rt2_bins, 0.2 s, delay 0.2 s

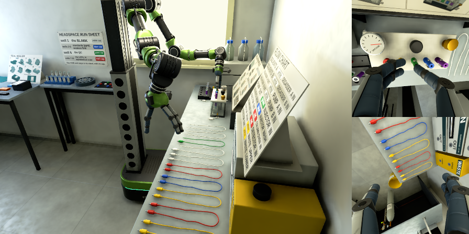R 338 -878 323, 17 -27 -95, 91 -33 26, 126, tips 0 -75 146, 12 74 147, -12 74 147. L 570 -27 178, -2 -13 -99, -16 -98 13, 18, tips 0 16 145, 12 -18 146, -12 -20 147. Base. Camera 499 -1583 757, -13 87 -47, 99 13 -3

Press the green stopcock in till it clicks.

0 128 128 128 128 128 128 0 128 128 128 128 128 128 128 128 128 128 129 138 128 127 127 200 128 125 126 128 127 128 128 128 128 128 128 128
